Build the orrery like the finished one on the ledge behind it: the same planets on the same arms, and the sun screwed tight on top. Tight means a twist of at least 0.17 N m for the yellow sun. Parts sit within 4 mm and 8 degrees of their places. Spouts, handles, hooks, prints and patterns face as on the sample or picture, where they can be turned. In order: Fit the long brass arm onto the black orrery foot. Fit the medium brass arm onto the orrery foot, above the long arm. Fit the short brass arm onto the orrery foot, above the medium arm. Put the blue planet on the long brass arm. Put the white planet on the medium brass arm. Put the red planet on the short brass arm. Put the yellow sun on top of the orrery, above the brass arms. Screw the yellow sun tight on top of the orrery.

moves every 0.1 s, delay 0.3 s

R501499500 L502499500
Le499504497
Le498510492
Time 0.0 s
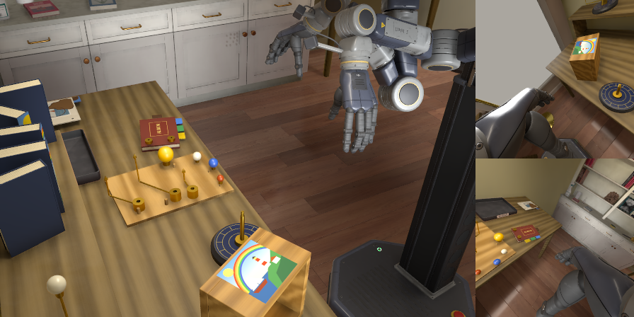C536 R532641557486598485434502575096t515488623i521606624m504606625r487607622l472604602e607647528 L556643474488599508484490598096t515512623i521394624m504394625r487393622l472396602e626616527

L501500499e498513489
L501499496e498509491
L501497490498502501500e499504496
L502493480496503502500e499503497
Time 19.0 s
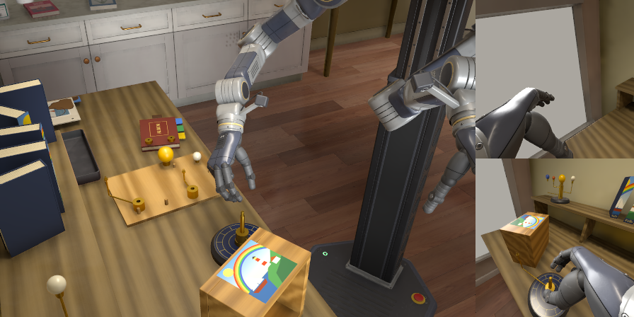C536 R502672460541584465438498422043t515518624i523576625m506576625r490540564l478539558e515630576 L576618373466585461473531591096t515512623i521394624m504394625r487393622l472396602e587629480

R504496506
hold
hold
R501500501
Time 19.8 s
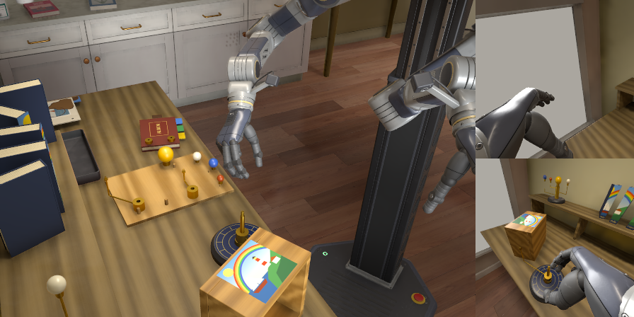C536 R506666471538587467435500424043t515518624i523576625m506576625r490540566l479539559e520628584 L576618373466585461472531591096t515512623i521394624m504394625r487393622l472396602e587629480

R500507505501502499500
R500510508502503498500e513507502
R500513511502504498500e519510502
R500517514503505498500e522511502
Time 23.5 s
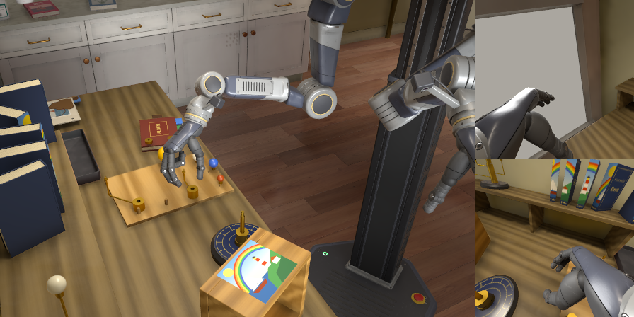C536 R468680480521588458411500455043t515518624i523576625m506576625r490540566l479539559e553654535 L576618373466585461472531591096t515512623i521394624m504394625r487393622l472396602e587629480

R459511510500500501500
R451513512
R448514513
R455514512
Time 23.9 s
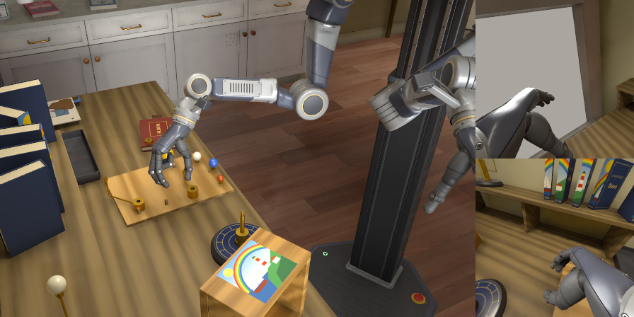C536 R458683482522588458411500455043t515518624i523576625m506576625r490540566l479539559e547653531 L576618373466585461472531591096t515512623i521394624m504394625r487393622l472396602e587629480

R466514510
R481514506
R493512502
R500506500
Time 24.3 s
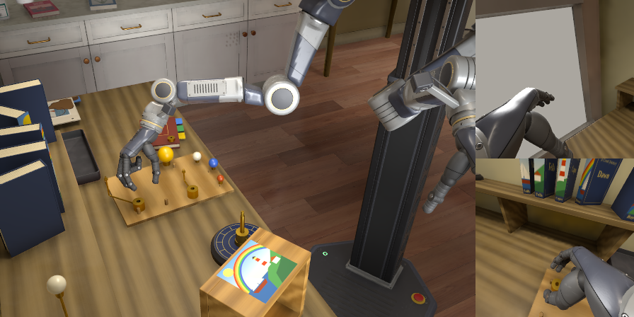C536 R436691487522588458411500455043t515518624i523576625m506576625r490540566l479539559e524644525 L576618373466585461473531591096t515512623i521394624m504394625r487393622l472396602e587629480

hold
hold
hold
hold
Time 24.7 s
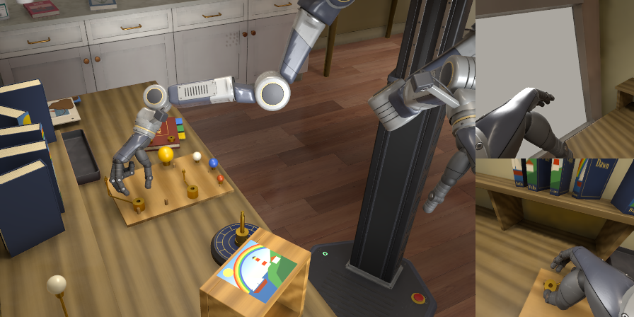C536 R434694488521588458411500455043t515518624i523576625m506576625r490540566l479539559e522643525 L576618373466585461473531591096t515512623i521394624m504394625r487393622l472396602e587629480

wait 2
R501507500
R501516500
R500521501
R500523501t500504500i500496500m500496500
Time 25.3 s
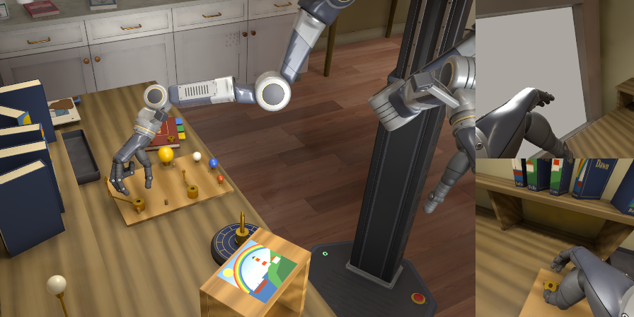C536 R433695488521588458411500455043t515518624i523576625m506576625r490540566l479539559e522643525 L576618373466585461473531591096t515512623i521394624m504394625r487393622l472396602e587629480

R501519500t500505500i500495500
R502512500i500495500m500496500
R501505501t500504500i500495500m500496500
Rt500504500i500495500m500496500
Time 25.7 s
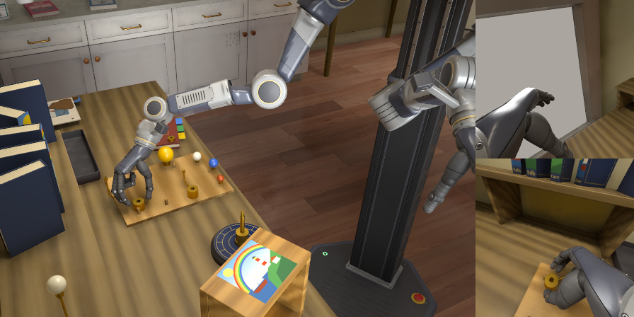C536 R433705488521588458411500455039t515520624i523574625m506574625r490540566l479539559e520642526 L576618373466585461473531591096t515512623i521394624m504394625r487393622l472396602e587629480

Ri500495500m500496500
Rt500504500i500495500m500496500
Rt500499500i500499500m500496500
R502499500t500499500m500496501
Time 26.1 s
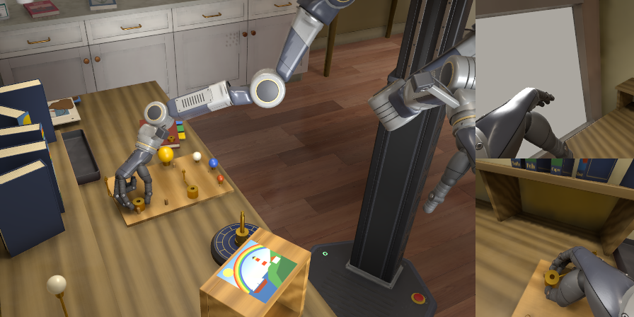C536 R433707488521588458411500455028t515525624i523567626m506569625r490540566l479539559e519642526 L576618373466585461473531591096t515512623i521394624m504394625r487393622l472396602e587629480

Rm500496500
Rt501510498i500494498m500497498r500500499l500500499
Rt502519495i499490497m500494496r500500497l500500497
Rt502523493i499489497m500493496l501500497
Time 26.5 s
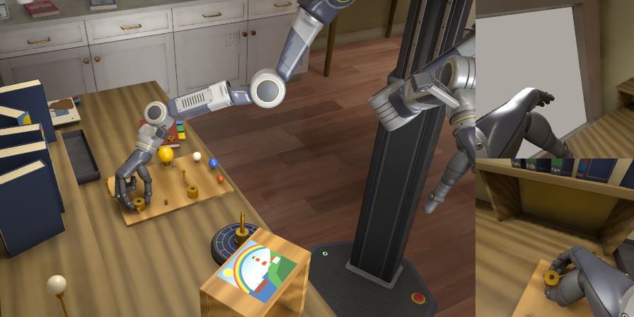C536 R433707488521588458411500455026t515524624i524566626m506565626r490540566l479539559e519642526 L576618373466585461473531591096t515512623i521394624m504394625r487393622l472396602e587629480

R501497500i498489497m500492497r500500497
R501490500m500491497r500500497l501501498
R501483500t502521494i498488497l501501498
R503480498500501501500t503523493i498487496m499490496r500500497l500500498
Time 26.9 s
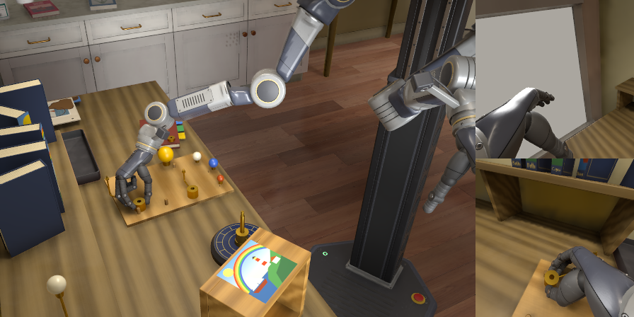C536 R433707488521588458411500455022t515527624i524564625m506564624r490540563l479539557e519642526 L576618373466585461473531591096t515512623i521394624m504394625r487393622l472396602e587629480

R508481497500503500500l500500498
R519481492500506500500r500500497l500500498
R530481487500509500500t504522493l500501498
R542479481500512500500
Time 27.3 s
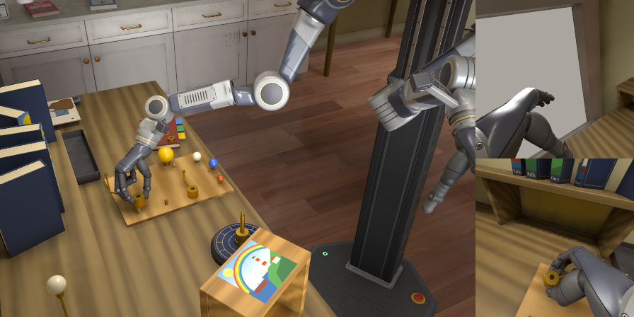C536 R435701487520589458410500457021t514528624i523565626m506564625r491540559l479540554e524644525 L576618373466585461473531591096t515512623i521394624m504394625r487393622l472396602e587629480

R548477478499514501500t505522493i498486495r499501499l500501499
R551476476499515501500
R552476476499516500500
R552477476499516500500m500493497r500501499l500501499
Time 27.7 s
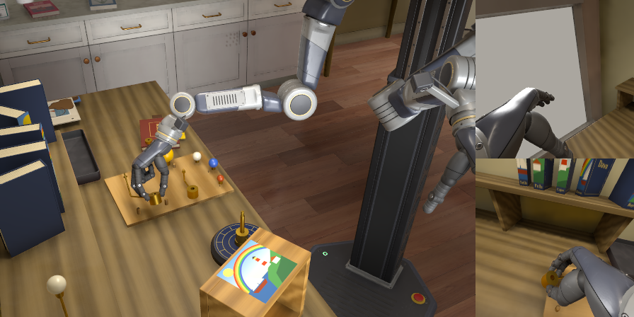C536 R448694481514589456404500471020t513528624i524565626m505562624r491540558l479541552e539650526 L576618373466585461472531591096t515512623i521394624m504394625r487393622l472396602e587629480

R552478475499516500500
R552479474499516499500
R552480475499516499500r500502499
R550482476500515499500
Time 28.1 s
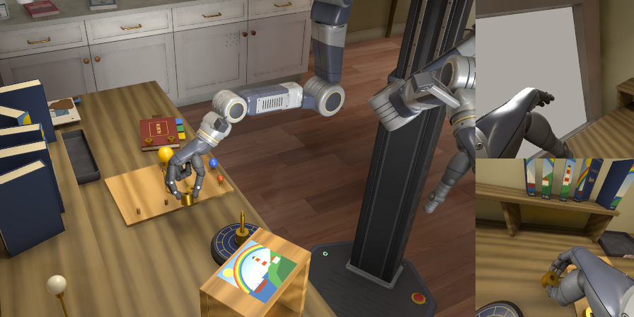C536 R473684468501589454400499497020t514528624i523565625m505562624r490542556l478542551e560654542 L576618373466585461473531591096t515512623i521394624m504394625r487393622l472396602e587629480

R547484478500514500500
R538489482500512500500
R527494487500508499500
R515501493500505499500
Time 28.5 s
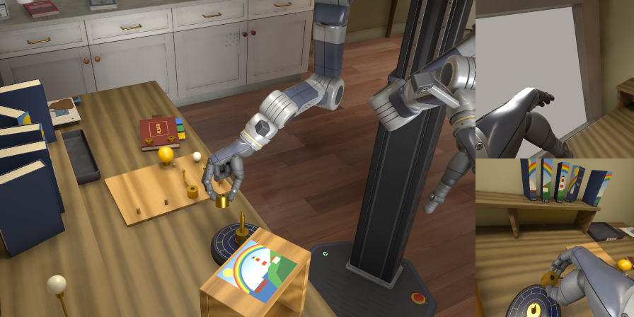C536 R492677459492589454401499516020t514528624i523565625m505562624r490543556l478542551e560654545 L576618373466585461472531591096t515512623i521394624m504394625r487393622l472396602e587629480

R506504498
R502504500
hold
hold
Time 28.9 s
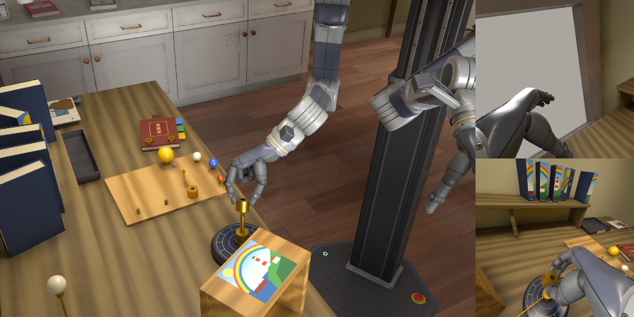C536 R502677454487588455404499527020t514528624i523565625m505562624r490543556l478542551e558654542 L576618373466585461472531591096t515512623i521394624m504394625r487393622l472396602e587629480

hold
Ri498485495m500494498
hold
R500498501
hold
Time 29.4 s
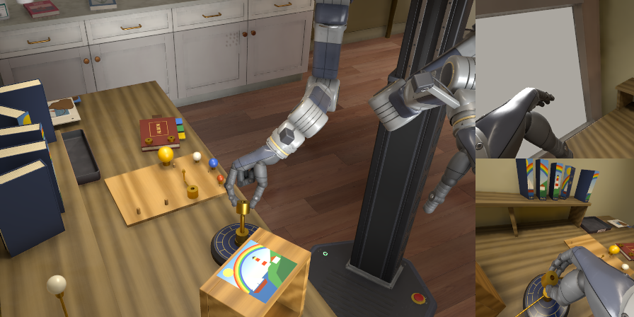C536 R502677454487589455404500527020t514528624i523565625m505562624r490543556l478542551e558654542 L576618373466585461472531591096t515512623i521394624m504394625r487393622l472396602e587629480

hold
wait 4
R501498500505500500500
R501497500510500500500
R501496499514500499500
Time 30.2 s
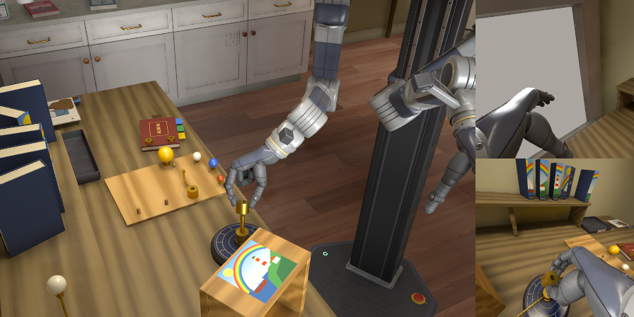C536 R502677454487589455404500527020t514528624i524565625m505562625r490543556l478542551e558654542 L576618373466585461472531591096t515512623i521394624m504394625r487393622l472396602e587629480

R501496498517501499500
R501496498517500499500
R501497499516500499500
R501497500514500499500
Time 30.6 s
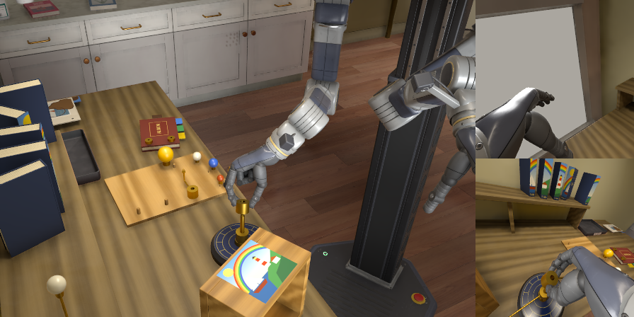C536 R502677454488594467404497527020t514528624i524565625m505562625r490543556l478542551e556654535 L576618373466585461472531591096t515512623i521394624m504394625r487393622l472396602e587629480

R501496499510499500500
R501497500505499500500
R501498501502500500500
hold
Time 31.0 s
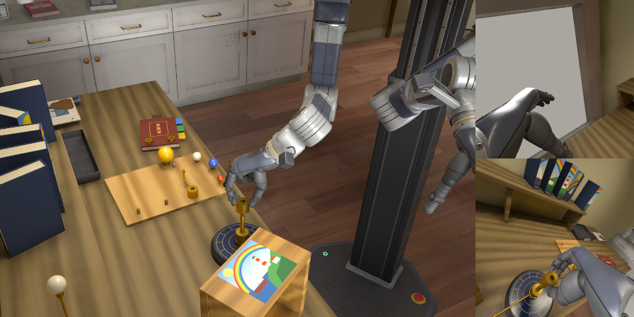C536 R502676454490599491404493526020t514528624i524565625m505562625r490543556l478542551e554652524 L576618373466585461472531591096t515512623i521394624m504394625r487393622l472396602e587629480

hold
hold
hold
hold
